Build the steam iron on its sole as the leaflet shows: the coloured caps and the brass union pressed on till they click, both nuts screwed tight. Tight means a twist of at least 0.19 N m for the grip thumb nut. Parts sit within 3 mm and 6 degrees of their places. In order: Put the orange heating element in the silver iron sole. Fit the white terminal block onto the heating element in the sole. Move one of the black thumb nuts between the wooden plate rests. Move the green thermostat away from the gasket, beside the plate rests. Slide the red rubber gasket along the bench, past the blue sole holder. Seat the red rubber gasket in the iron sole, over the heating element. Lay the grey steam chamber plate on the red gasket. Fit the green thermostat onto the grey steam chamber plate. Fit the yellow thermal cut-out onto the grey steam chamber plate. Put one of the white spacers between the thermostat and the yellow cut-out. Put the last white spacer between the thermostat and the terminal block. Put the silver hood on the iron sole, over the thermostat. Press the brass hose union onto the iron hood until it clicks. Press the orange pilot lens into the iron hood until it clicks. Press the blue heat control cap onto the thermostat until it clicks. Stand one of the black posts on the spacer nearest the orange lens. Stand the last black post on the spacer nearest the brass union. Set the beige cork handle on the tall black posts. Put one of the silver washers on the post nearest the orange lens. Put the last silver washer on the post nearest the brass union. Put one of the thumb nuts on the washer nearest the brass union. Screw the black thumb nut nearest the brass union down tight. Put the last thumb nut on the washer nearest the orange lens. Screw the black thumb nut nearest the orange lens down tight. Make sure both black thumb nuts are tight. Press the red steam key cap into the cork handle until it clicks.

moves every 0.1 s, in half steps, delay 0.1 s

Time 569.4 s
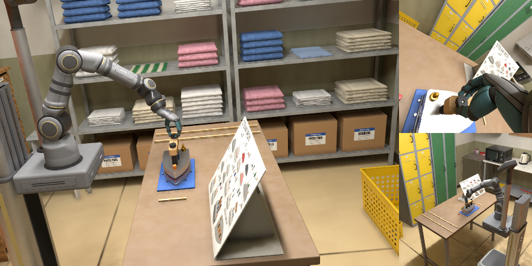C521 R465640627500600500579500439016t507524604i521551605m505555605e380554614

Ri496486494
Rt513531486i496485494
hold
hold
R500500494500514500500t514531485m501483492e510504495
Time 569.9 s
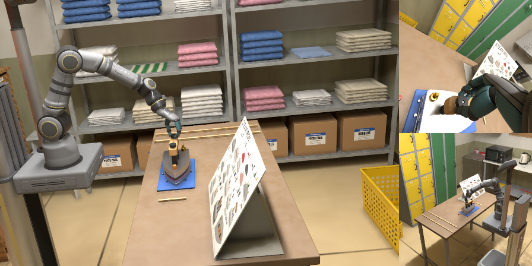C521 R465640627500600500579500439016t507525604i521551605m503555605e380554614

R500500494500526500500
R500500494500526500500
Rt515532485
hold
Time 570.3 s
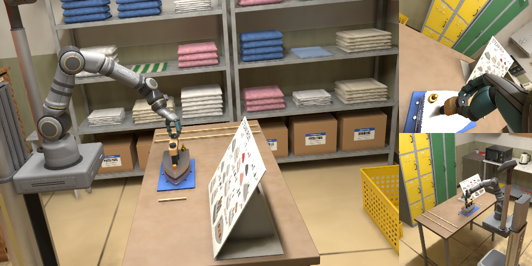C521 R465640627501600500573499431016t506525603i521551605m505555605e382554614

Rt518532484i496485493m500482491
hold
hold
hold
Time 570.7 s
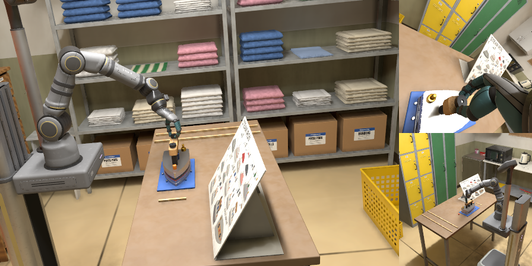C521 R465640626501600500571499430017t508524604i520553605m508554605e382555614

R500498500
Rt509518494i499491497m498491496
Rt499500500i500499500m500499500
Rt500499500i500501500m500501500
R500500500t501499500i499502500m500501500
Rt502498500i499502500m500501500
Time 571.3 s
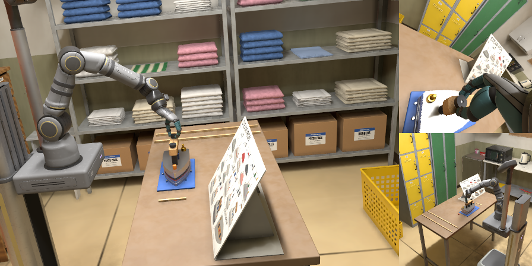C521 R465640626500600500571500429021t507522604i520554606m508556605e382555614

Rt501498500i500502500m500502500
Rt503492500i500508499m500508499
Rt503493500i500509499m499510499
Rt503495500i500506500m497506500
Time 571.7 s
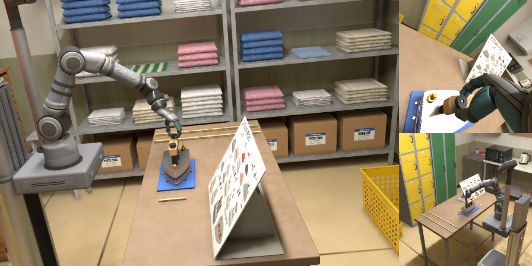C521 R464640626500600500571500429031t509517604i520560605m508562605e382555614

Rt502499500m497501500
Rm498498500
hold
Rt501500500
hold
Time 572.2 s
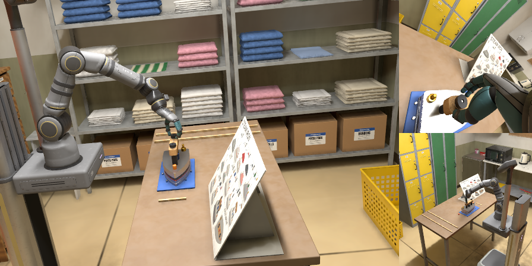C521 R464640626500600500571500429037t512515604i520564605m505565605e382555614

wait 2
R501480493500496500500
R500462484500492500500
R500462463500480500500
R500474442500468500500
R501488425500460500500
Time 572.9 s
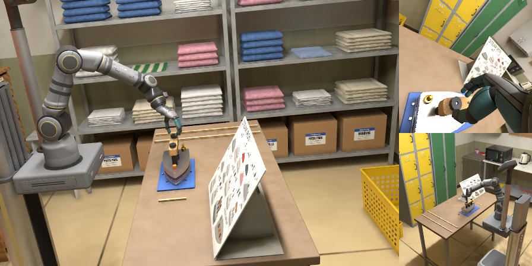C521 R464636624500600500574500432037t512515604i520564605m505564605e379553613

R502496418500456500500
R501498419500454500500
R499502421500456500500
R500508432500464500500
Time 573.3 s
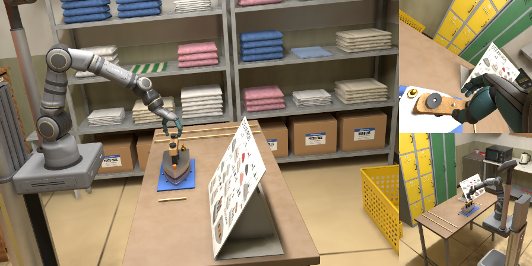C521 R465635613500600500587500451037t512515604i520564605m505564605e373551610

R501516446500472500500
R500524466500482500500
R501530483
R501524493
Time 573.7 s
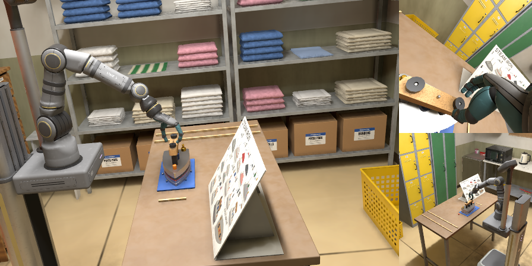C521 R465637603500600500594500467037t512515604i520564605m505564605e371551607

hold
hold
Rt500502500i500497500m500498500
Rt500504500i500495500m500496500
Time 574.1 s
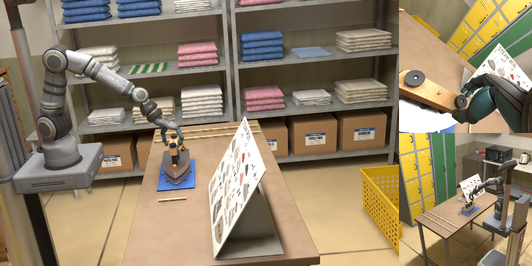C521 R465640603500600500595500469037t512515604i520564605m505564605e373551607

Ri500495500m500496500
Rt500504500i500495500m500496500
Ri500495500m500496500
Rt500503500i500495500m500496500
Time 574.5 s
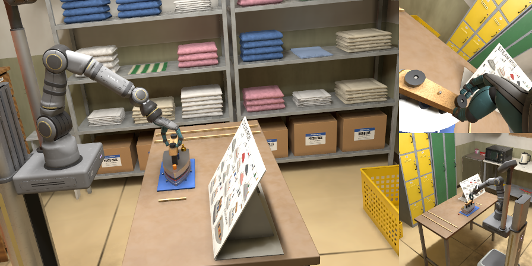C521 R465640602500600500595500469029t513518604i520559605m505560605e373551607

Rt500503500i500495500m500496500
Rt500503501i500500499m500496501
Rt500503500i500501499m500496500
Rt501510498i499492498m500496498
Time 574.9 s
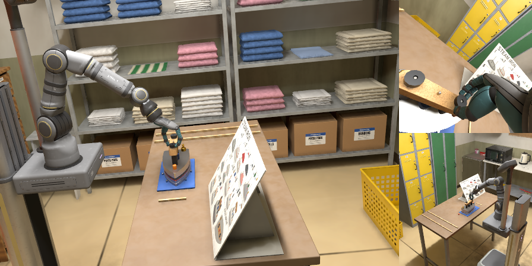C521 R465640602500600500595500469022t513521604i520555606m505556605e373551607

Rt502519494i498486497m500491496
Ri498487497
R500500500500504500500t502521493i498487496m499491496
R500500500500522500500
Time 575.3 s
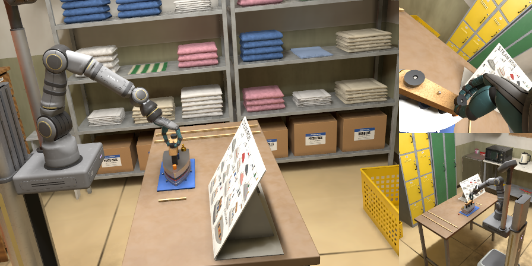C521 R465640602500600500595500469019t513523604i520554606m506554605e373551607

R500500500500544500500
R500500500500560500500
R500500500500564500500t504521492i498486495m500490496
R501498498498562499500t506524490i497485495m500488495
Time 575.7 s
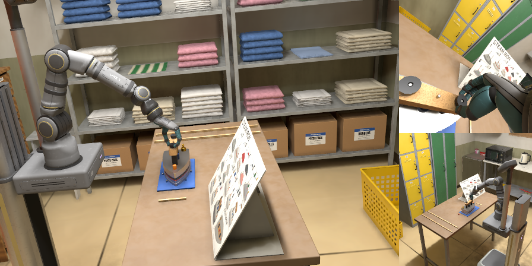C521 R465640603500600500588501452018t510524604i521554605m504554605e374552608

R500498497498554499500t509527488i497484494m500487494
R500498497498538499500t511528488m500485493
R497498497500522500500t513528488
hold
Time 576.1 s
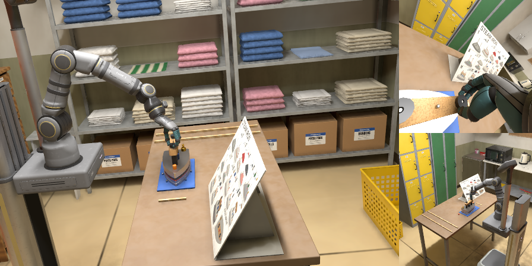C521 R465640603500600500570500428016t505525603i521551605m506555605e378553610

Rt515528487
hold
hold
R500498497499510502500t516528487i495485494m497484492
R500498497499518502500
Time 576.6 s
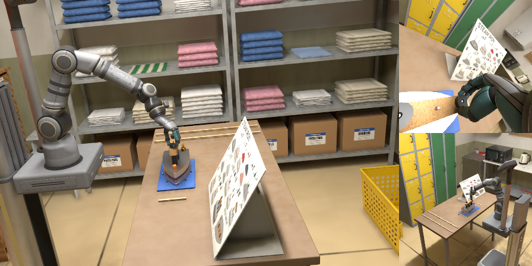C521 R465640603501600500567500426016t505525603i522551605m507555605e378553610

R500498497500520500500t518529487
hold
Rt519530486m501486494
hold
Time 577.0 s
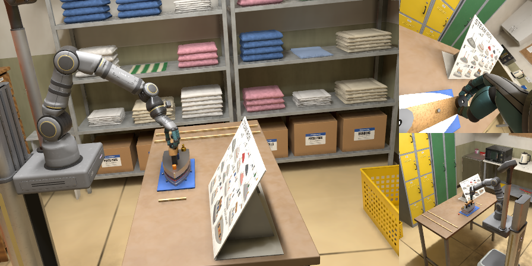C521 R465640603501600500561499421016t505524603i520552605m503554604e380554610

hold
Rt519530485m499485493
hold
Rt520530485
R500498497
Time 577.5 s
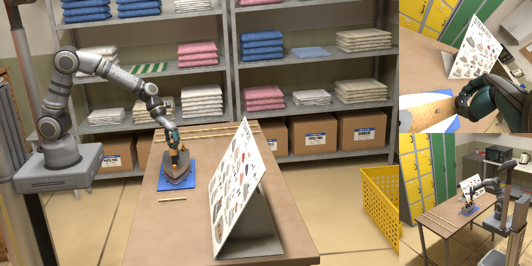C521 R465640603501600500561499420017t506524603i520552605m505554604e380554610

hold
hold
R498498496500514503500t507528487
R496498502502522501500t491512495i499487495m500487495
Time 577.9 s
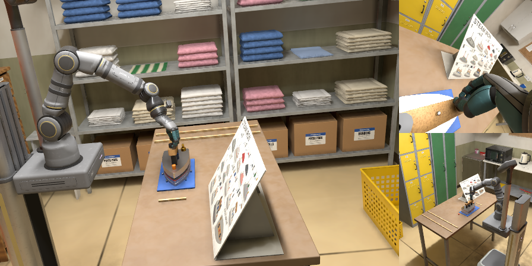C521 R465640602501600500560499420000t526540597i518547604m504550603e380554610

R495498506500522500500t491503501i499488496
Rt491504500i499488495m500489495
Rt492506498i499487494m501487494
Rt492507497i499486494
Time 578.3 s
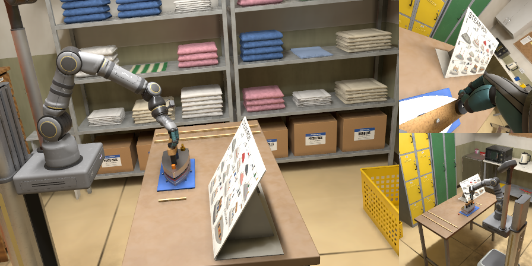C521 R465640601501600500552500414000t525547595i517544604m503548603e382554611

Rm500487494
Rt491507498i497487495
R499498502500500500500t491500500i499491497m498491496
Rt491493503i501495499m501495498
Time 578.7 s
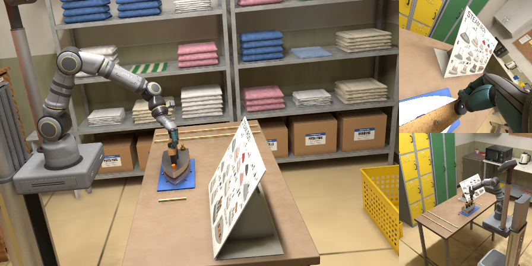C521 R465640601501600500551499414000t524548596i516544604m504547604e382554611

Rt491485505i503499501m501499500
Rt490484505i502501501m501500500
Ri501501501m500499500
Rt491488505
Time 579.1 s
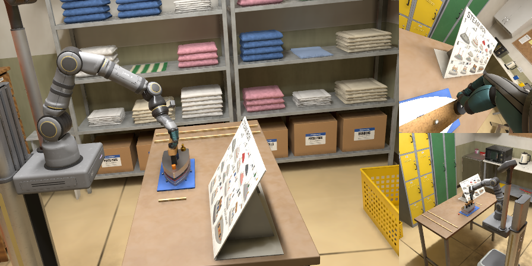C521 R466640601501600500551499414000t524542597i518545606m505548605e382555611

R495498503t491487505i501503501m500502500
R496496502t493480506i501510501m500510501
R499490502t492476506i501514500m500514500
R499484502t491475506i501513499m500512500
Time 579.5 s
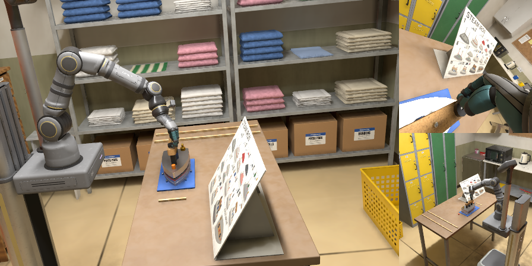C521 R466639601501600500550499414000t522539598i519550607m506551605e382555611

R499478504t489474506i501508498m500507500
R496476505t488473504
R500480500t496490501
R501488498t501501500i500501500
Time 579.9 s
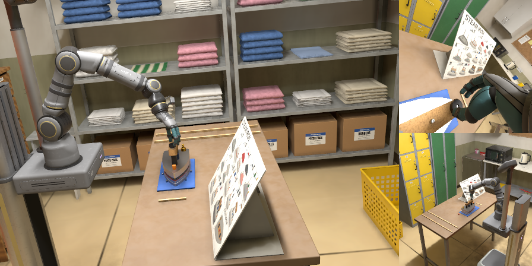C521 R466637601501600500551499414033t513517604i520561606m506562605e381554611

Rt503506500
hold
hold
hold
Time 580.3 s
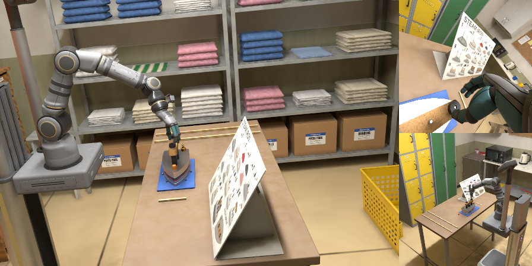C521 R466635601501600500551499414035t512515604i520563605m506563605e380554611

hold
hold
R501502498
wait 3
R510492519500494500500t500502500i500498500m500498500
R521484544500490500500t500504500
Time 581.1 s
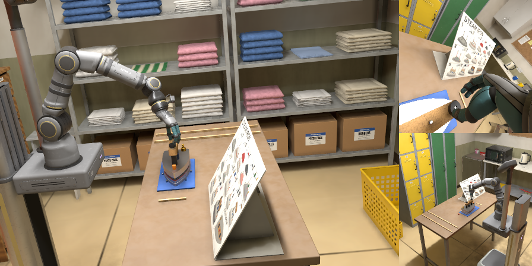C521 R466635601501600500551499414034t513516604i520563605m506563605e380554611

R536486578500480500500t501514497i499493498m500493498
R548494604500474500500t500503500i500498500m500498500
R549510621500468500500t500497500i500501500m500501500
R543528629500466500500m500503501
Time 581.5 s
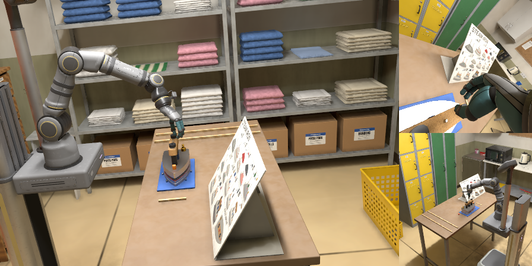C521 R469633609501600500556499417022t513524603i520558605m506558604e383555612

R528552624502464501500t500496501
R514572619502464501500
R502590609502466501500
R491598603500466500500
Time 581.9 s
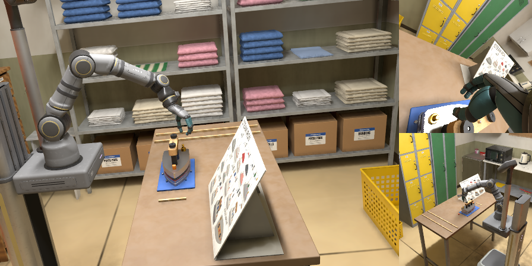C521 R476640631500600500572500431030t513518605i520561605m506560605e391560617

R486600596501468498500
R486598588501470498500e537538531
R488584566503478500500
R493568542502486501500
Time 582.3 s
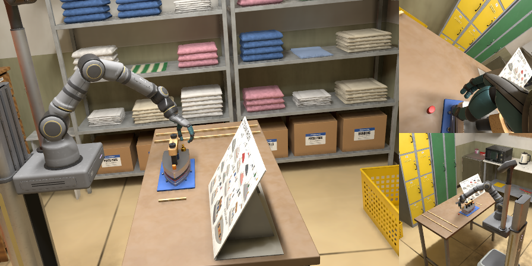C521 R474656647500600499584500445030t513518605i520561605m506560605e397565623

R496542520
R499522507
R500508500501498498500
hold
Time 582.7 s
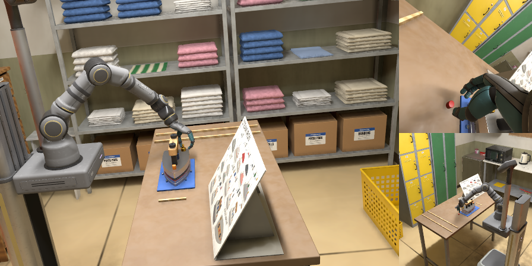C521 R473665653499600500587500450030t513518605i520561605m506560605e400570625

hold
hold
hold
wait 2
R504518498
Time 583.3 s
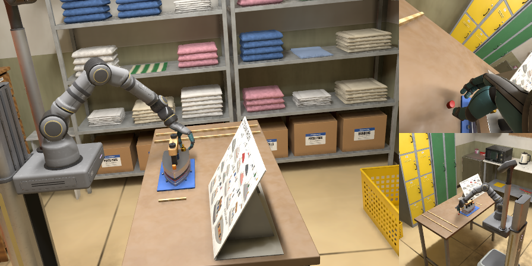C521 R473665652500600500587500451030t513518605i520561605m506560605e400570625

R505538497
R504552498
R503552500
R501538498
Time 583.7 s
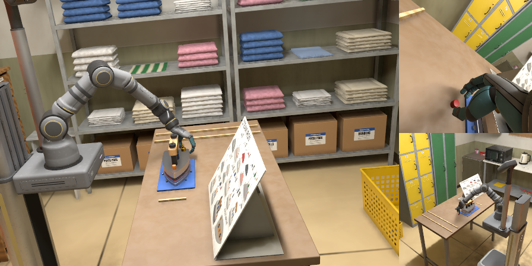C521 R474671652500600500587500451030t513518605i520561605m506560605e402572626

hold
hold
Rt500504500i500498500m500497500
Rt500507500i500496500m500495500
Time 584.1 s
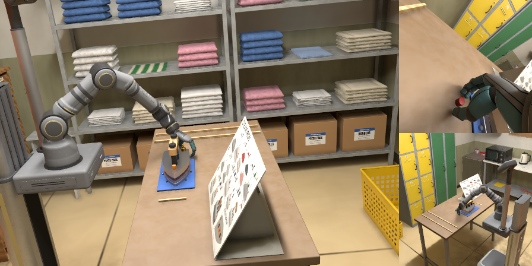C521 R474674652500600500587500451030t513518605i520561605m506560605e404575628

Rm500495500
Rt500505500i500496500m500495500
Rt500505500i500496500m500495500
Rt500505500i500496500m500495500
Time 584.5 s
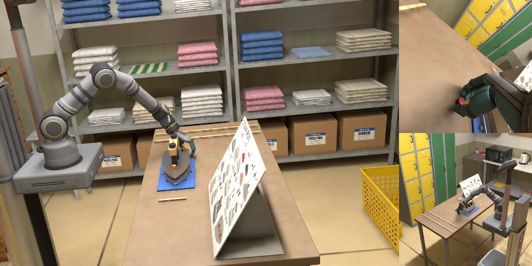C521 R474674652500600500587500451018t513525605i520556605m506554605e404575628

Rt500505500i500496500m500495500
Ri500496500m500495500
Rt500500499i500496500m500500499
Ri500495500m500501499
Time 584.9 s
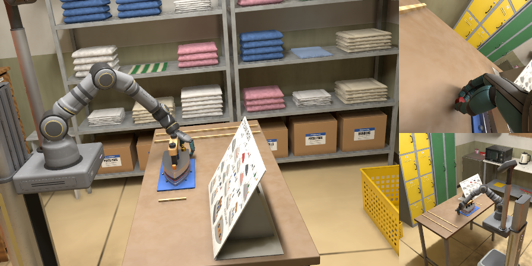C521 R474674652500600500587500451010t513528605i520551605m506550606e404575628

Rt500504499i499500500m500498499
Rt500509498i499499499m500495499
Rt500508498i500500499m500496499
hold
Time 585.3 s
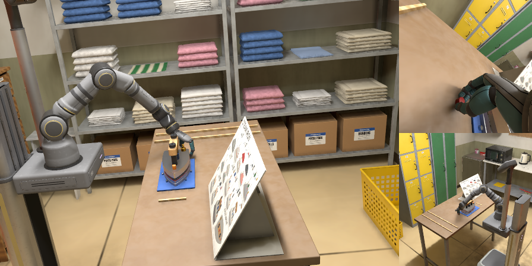C521 R474674652500600500587500451009t513529605i520551605m506550605e404575628

Rt500506499i500498500
Rt500505499
hold
hold
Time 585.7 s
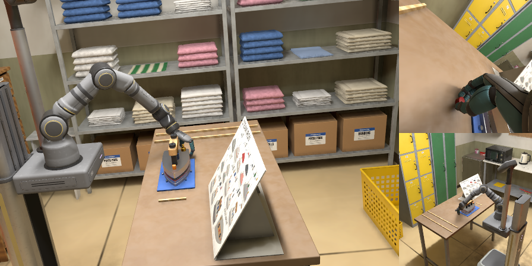C521 R474674652500600500587500451009t513529605i520551606m506551605e404575628

R500472497500498500500
R501440493500496500500
R502404476500488500500
R502384457500480500500i499498499m499496499
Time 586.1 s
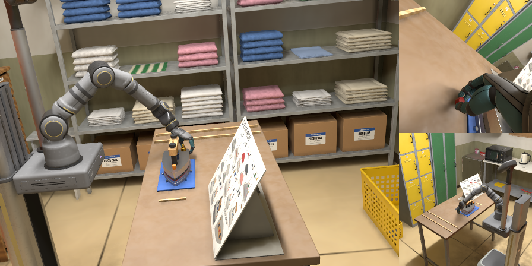C521 R474671652500600500587500451009t513529605i520551606m506551605e402573627

R504372440500472500500t501506499
R503368434500468500500t501507498
R503366429499466502500m500496498
R498370425499464502500t500507498i500497499
